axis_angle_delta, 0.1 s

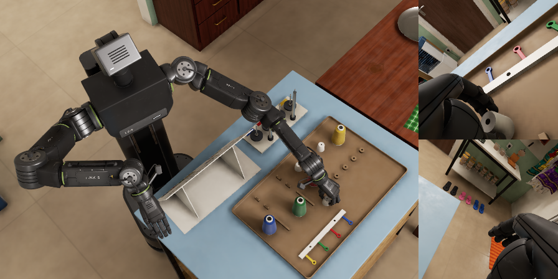R 534 -118 396, 0 0 -100, 100 0 0, 81, tips 13 -10 103, 18 89 104, 3 90 105, -11 90 102, -24 88 86. L 641 487 32, 0 0 -100, -91 -42 0, 24, tips 13 -19 105, 20 -55 106, 5 -56 105, -8 -34 56, -18 -33 50. Base. Camera 1179 -143 1763, -51 18 -84, 49 86 -11

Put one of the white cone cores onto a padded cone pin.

right position: 0.0 0.0 0.0
left position: 0.0 0.0 0.0; gripper: 0.8; thumb: 0.1 -0.7 -0.2; index: -0.1 0.2 -0.1; middle: 0.0 0.2 -0.1; ring: 0.0 0.0 -0.3; little: 0.1 0.0 -0.2
base: 0.0 0.0 0.0
